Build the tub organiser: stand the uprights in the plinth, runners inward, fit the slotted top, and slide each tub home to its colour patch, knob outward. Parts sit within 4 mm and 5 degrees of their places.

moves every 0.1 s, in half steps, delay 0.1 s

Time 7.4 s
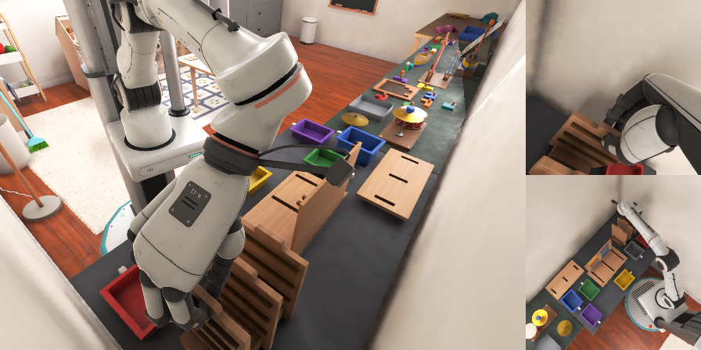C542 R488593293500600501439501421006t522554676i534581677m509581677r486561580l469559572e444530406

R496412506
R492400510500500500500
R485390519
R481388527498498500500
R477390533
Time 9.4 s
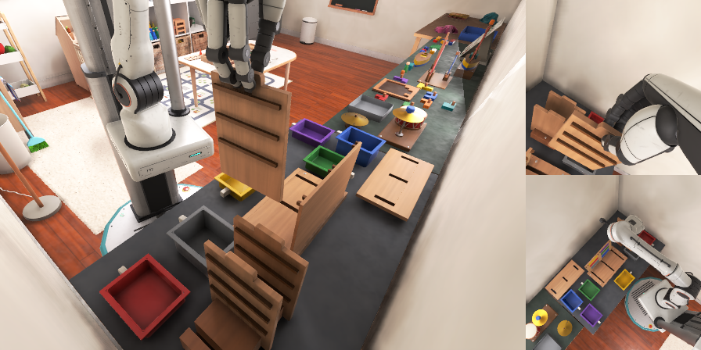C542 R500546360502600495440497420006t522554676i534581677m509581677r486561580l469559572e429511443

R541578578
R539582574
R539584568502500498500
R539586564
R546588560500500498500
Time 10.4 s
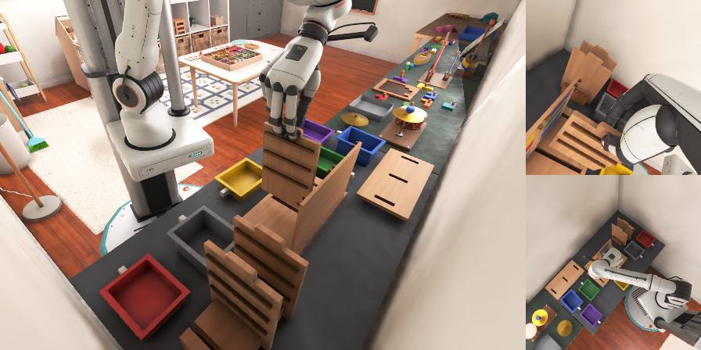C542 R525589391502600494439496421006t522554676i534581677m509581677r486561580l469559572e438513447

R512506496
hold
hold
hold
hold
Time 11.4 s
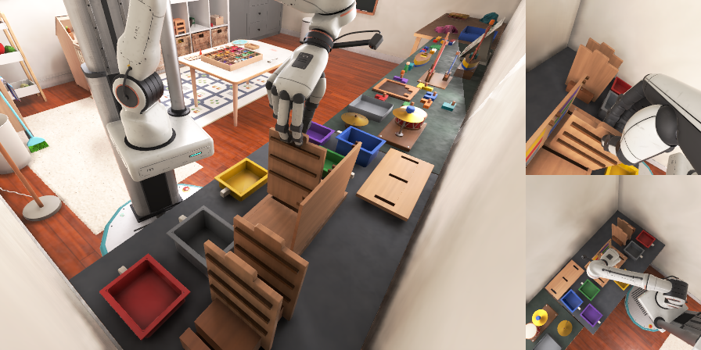C542 R528592390503600494438497421006t522554676i534581677m509581677r486561580l469559572e442514447

R498496500
hold
R500498498
R502502498
R504504498
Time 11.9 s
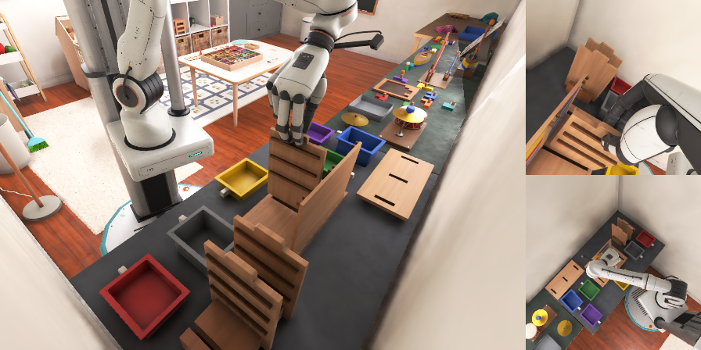C542 R528592390503600494438497422006t522554676i534581677m509581677r486561580l469559572e443515446

R504504498
R504502498
R504502496
R506504496
R506504498
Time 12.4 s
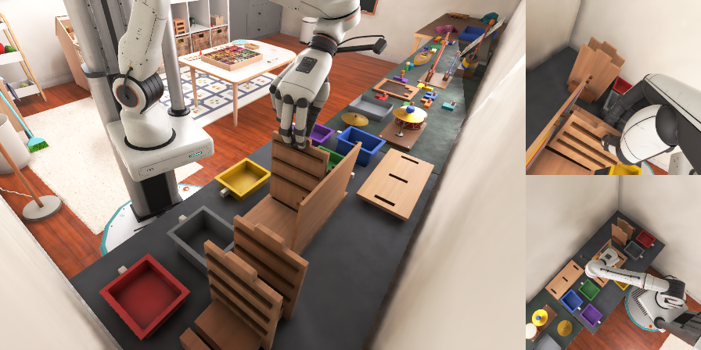C542 R530594389503600495438497422006t522554676i534581677m509581677r486561580l469559572e445515446

R504504498
R502504498
R500506498
R498506500t502525490i497487495
R496506502
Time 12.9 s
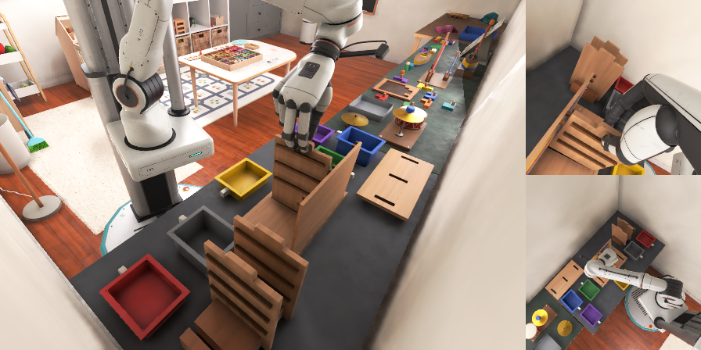C542 R532596389503600495438497421006t522554676i534581677m509581677r486561580l469559572e447516445

R496506502500498498500
R498506500
R498506500500498500500
R500508498502500502500
R502508496502500502500
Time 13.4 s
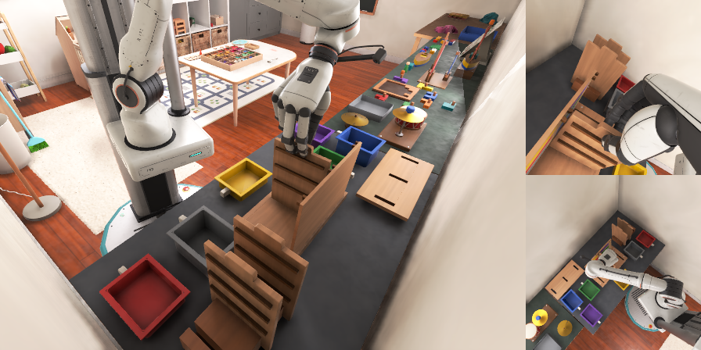C542 R532599389503600495439498421006t521554676i533581677m509581677r486561580l469559572e446516445

R504504494502500502500
R504502496502500502500
R504502494502500504500
R504504494502500504500
R502502496
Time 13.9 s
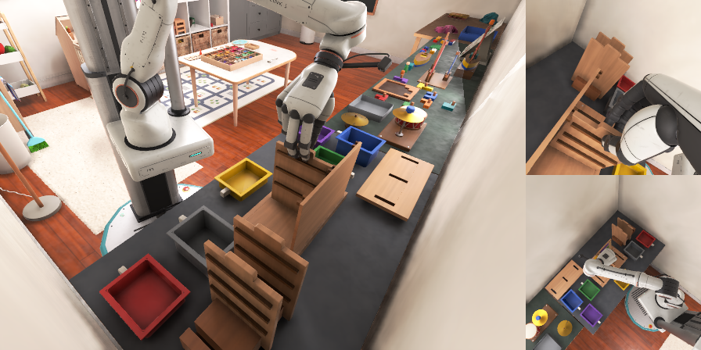C542 R533601387499600497439497421006t521554676i533581677m509581677r486561580l469559572e450518444

R498500498502500500500
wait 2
Rt502518494i499491497m499490496
R498498500t500505498i500497499m500497499
R498496500t500499500i500501500m500501500
Rt500499500i499501500m500501500
R498494500t500499500i500502500m500502500
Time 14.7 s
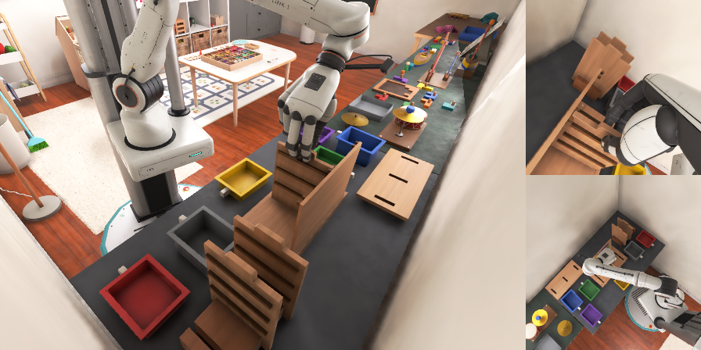C542 R534601387499600498439498421009t521552676i533582677m509582678r486561580l469559572e452519443

R498490502t500498500i500502500m500502500
R498482502t500494500i500507500m500507500r500499502l500499502
R498472500t500487500i500512500m500512500r500496505l501498505
R494458492r500497509l500499504
R489452480i501506501m500506500l501498507
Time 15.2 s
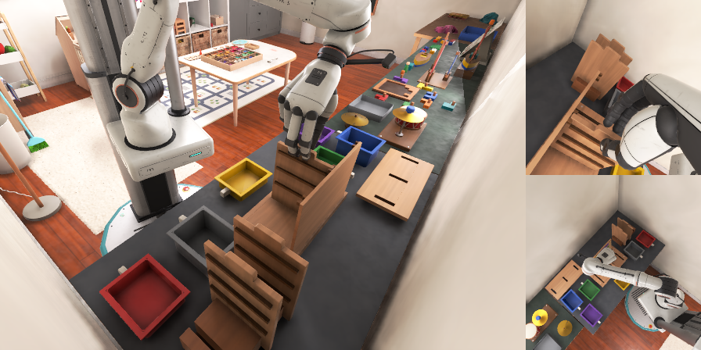C542 R534597387499600498439498421025t521544676i533590677m509590678r486559582l469558575e451519443

R476458449500502498500r500500504
R463474420502502498500r500500503l501499505
R454486400502502498500t500499501r500500503
R450492390502502498500r500500503l501500503
R449492388500500498500r500500503
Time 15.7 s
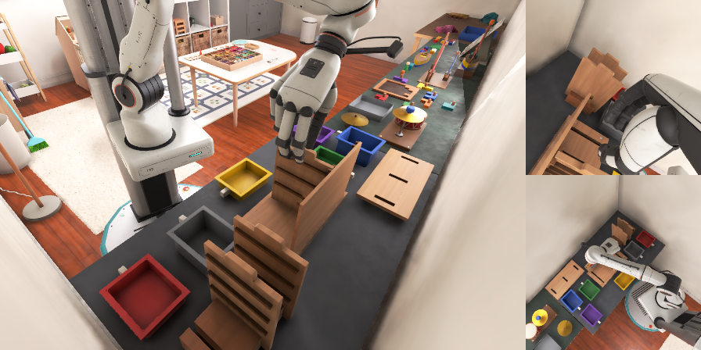C542 R527589371500600499438499421038t521537676i534596678m509596678r486558591l470556583e448518439

R447492386498500498500
R446490390
R446492390
R445494388
R442496390498498500500
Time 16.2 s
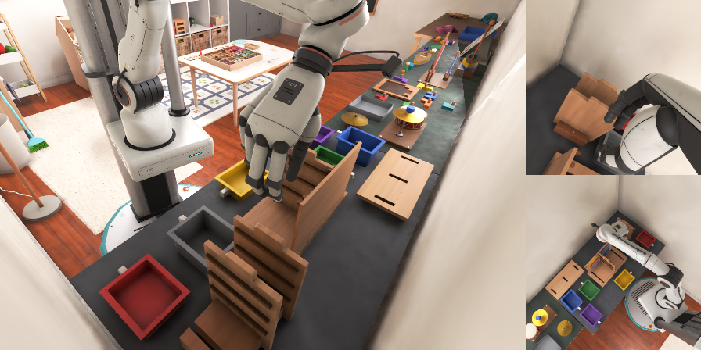C542 R514587340501600501438501421039t521536677i534596678m509596678r486558594l470556585e445519429

R440498391
R442504398498500500500
R453512418498502502500
R464518440
R481512469
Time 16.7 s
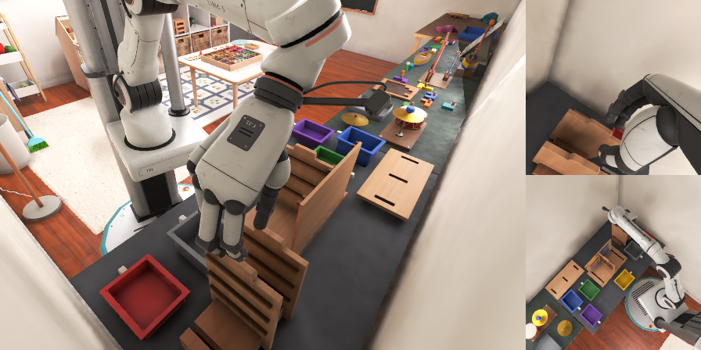C542 R499589311500600502438502421039t521537677i534596678m509596678r486558594l470556585e445525415

hold
R500498502
hold
hold
hold
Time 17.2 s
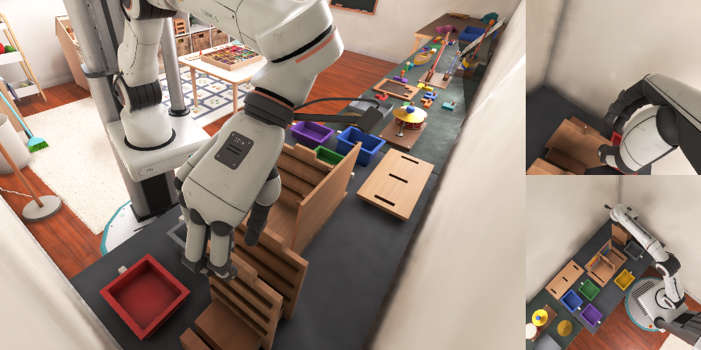C542 R498590308500600501438501421039t521537677i534596678m509596678r486558594l470556585e445526414

R500498502
R500498504
hold
hold
hold
R498518500
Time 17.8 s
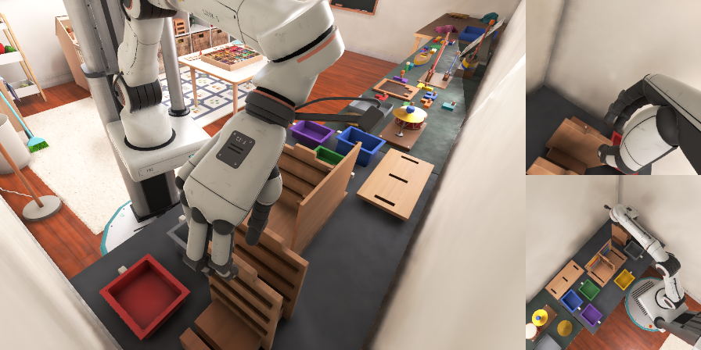C542 R498590309500600501438500421039t521537677i534596678m509596678r486558594l470556585e445525415

R498534500500498500500
R498540500
R500530502t501504500i500496500m500497500
R500526502t501509500i500491500m500492500
R498522502t500513500i500487500m500488500
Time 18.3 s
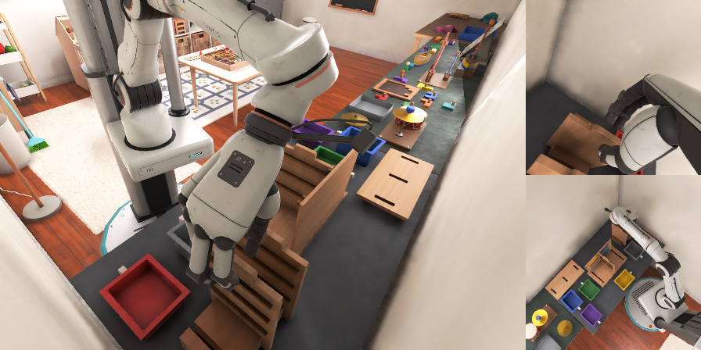C542 R498598308500600501439500421037t521538677i534595678m509596678r486558594l470556585e445526414

R498514502t500512500i500488500m500488500
Rt500505500m500495500
Ri499498500
Rt501509497i499495498m500496498r500500498l500500498
Rt502521493i498490496m499491496r500500496l500500496
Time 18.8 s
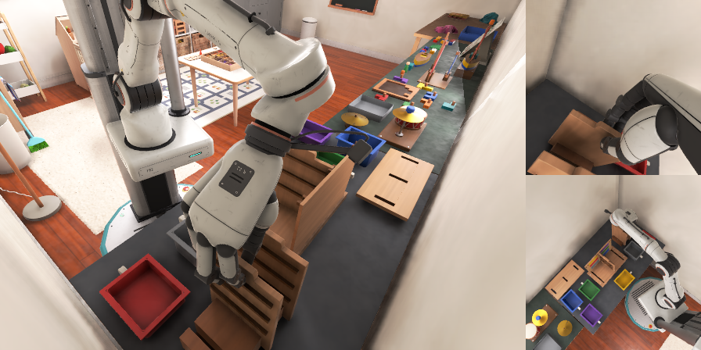C542 R499602309500600501439500421011t521550677i534581679m509583678r486558594l470556585e445526414

Rt503529488i497485494m499487494r500500496l501500496
Rt503527489r500500496l501501496
Rt503528489i497485494m499487494r500500496l501501496
Rr500500496
Rr500501496l500501497
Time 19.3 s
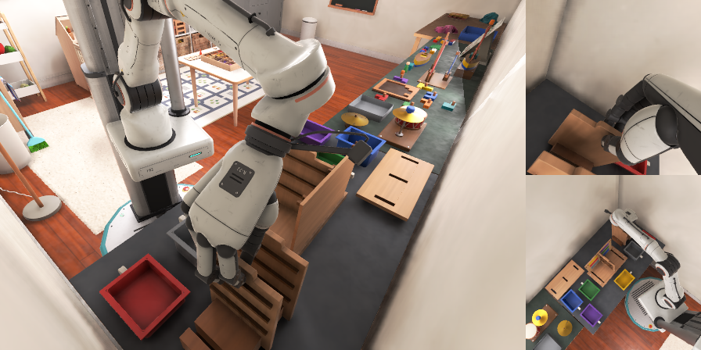C542 R499602309500600501439500421006t521553676i534580678m509581677r486557587l470557578e445526414

Rr500501496l500501497
hold
R496494500r499501496l500501497
hold
hold
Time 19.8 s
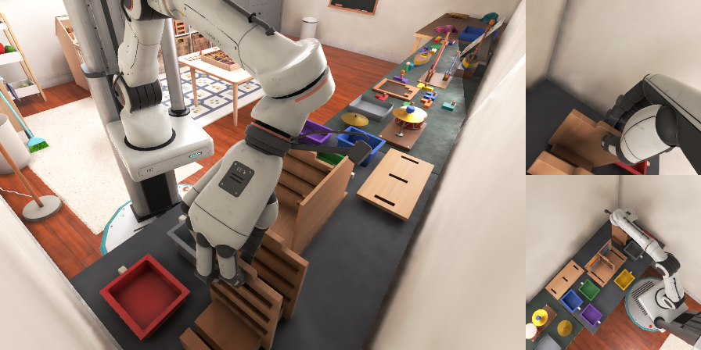C542 R498602308500600501439500421006t521553676i534580678m508581677r486559581l469558574e445526414

Rt503527489r500502499l500501499
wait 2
R498478502
R498456502
R498438500
R496430502500498500500
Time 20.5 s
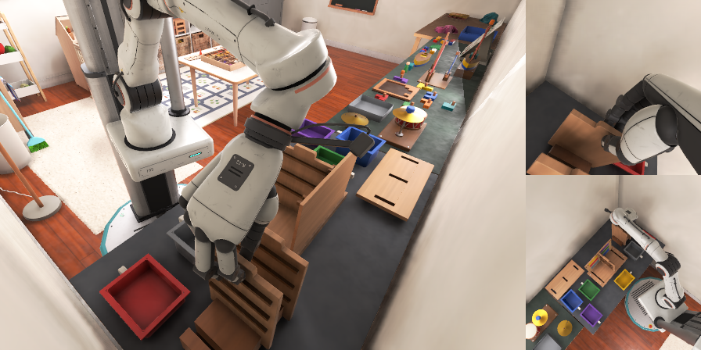C542 R498596308500600500439500421006t521553676i534580678m508580677r486560580l469559572e445525415

R486418507500490500500
R471410515500480500500
R449414524500466500500
R435424531500456500500
R426430535500450500500
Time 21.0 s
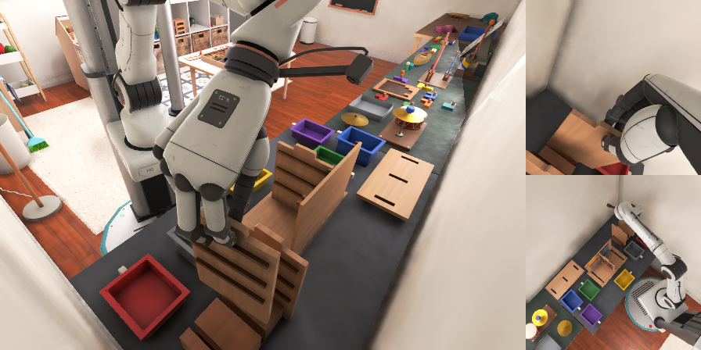C542 R493577311499600500451500413006t521553676i534580678m508581677r486560580l469559572e437519421

R426436537500446500500
R430444537500446500500
R434450537498446500500
R444460538498448500500
R450466540498446500500
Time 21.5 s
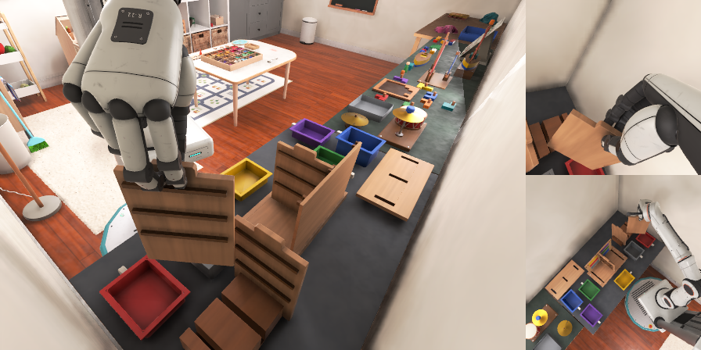C542 R474561320499600500499500400006t521553676i534580678m508581677r486560580l469559572e417509442

R460474540500446500500
R468480541500446502500
R476488539500446502500
R482492539500446500500t502527490r499501499
R488496540500448498500
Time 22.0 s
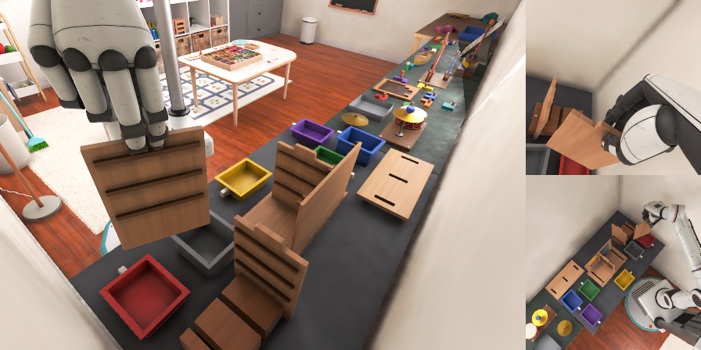C542 R464555330498600498549499413006t521553676i534580678m508581677r486560580l469559572e410508455

R494500540500446498500
R500506542502446500500
R504510540502446500500
R508512540502444500500
R510514540502446500500
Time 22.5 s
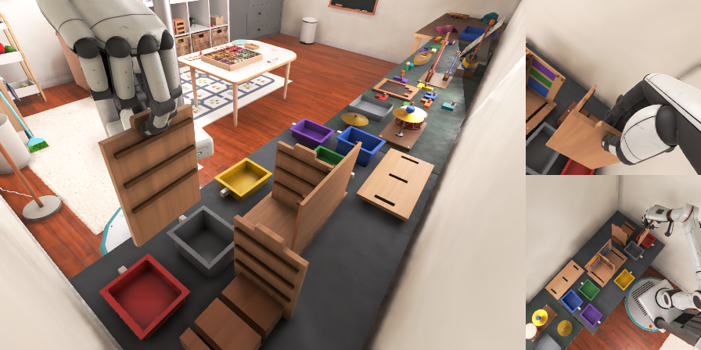C542 R463556341500600495585497447006t521553676i534580678m508581677r485561579l469560572e409508457

R514518539504446500500
R518520539504446500500
R523524537504446500500
R526526537502444500500
R531530535502444500500
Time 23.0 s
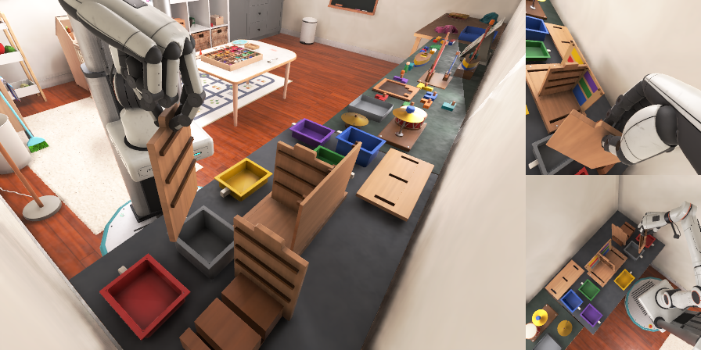C542 R467561351502600495600497495006t521553676i534580678m508581677r485561579l469560572e410508451

R537532536504446500500
R543536534504446500500
R549540532504446500500
R559548530504444500500
R569556527502446500500
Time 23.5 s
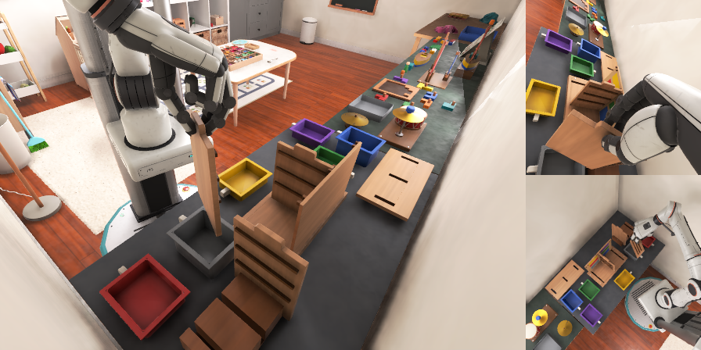C542 R479571361505600497587497550006t521553676i534580678m508581677r485561579l469560572e416510438

R579562519502452498500
R588564510502460498500
R582558501502472500500
R568548495502484498500
R548532494500494498500
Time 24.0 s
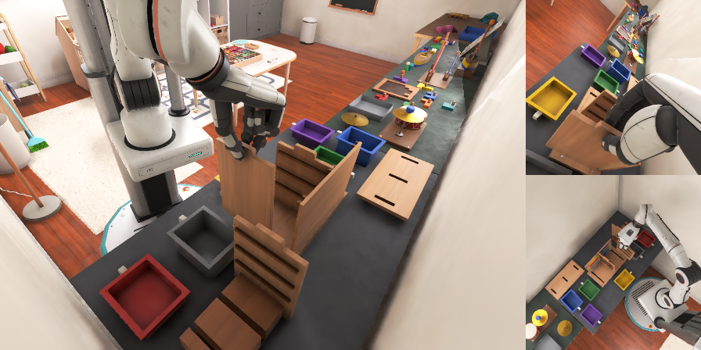C542 R501588364506600500562497578006t521553676i534580678m508581677r485561579l469560572e428516423

R528520495500498498500
R512506496
hold
R498496502
hold
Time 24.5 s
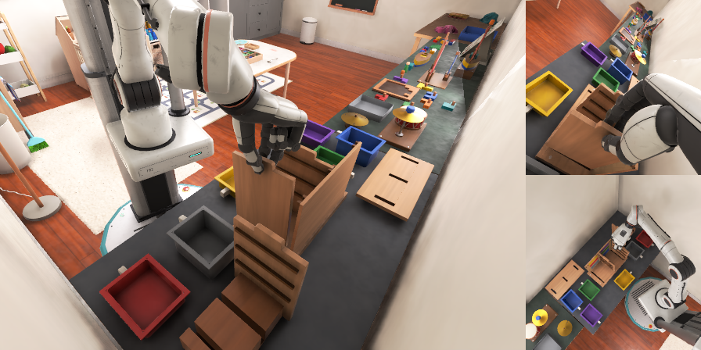C542 R507592363507600500561496579006t521553676i534580678m508581677r485561579l469560572e431517420

hold
hold
R498498500
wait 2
R498498502
hold
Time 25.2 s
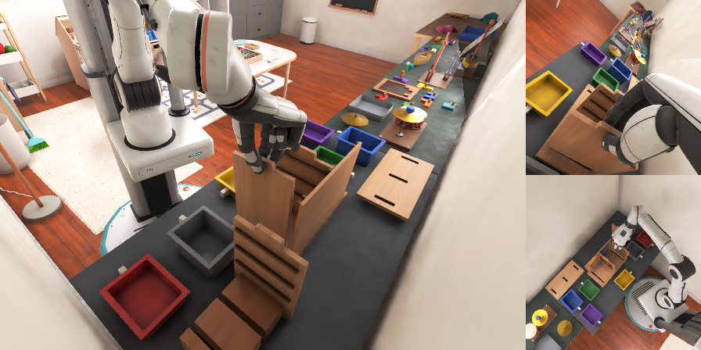C542 R507592363507600500561496579006t521553676i534580678m508581677r485561579l469560572e431517420

hold
hold
R502500498
R504504498
R506504498
